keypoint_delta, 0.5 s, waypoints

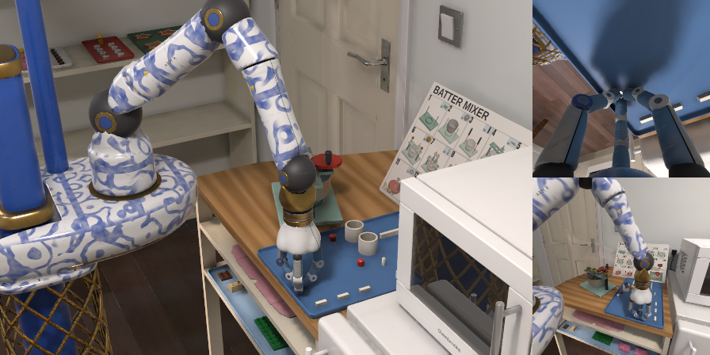R 31 935 1351, 0 100 -1, 81 -1 -59, 5, tips 0 -10 146, 10 5 146, -9 5 147. Base. Camera 1753, -2 45 89, 100 4 0

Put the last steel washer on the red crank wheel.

R500502500504500497496500503t500506498i492496497m507496497 B500500500
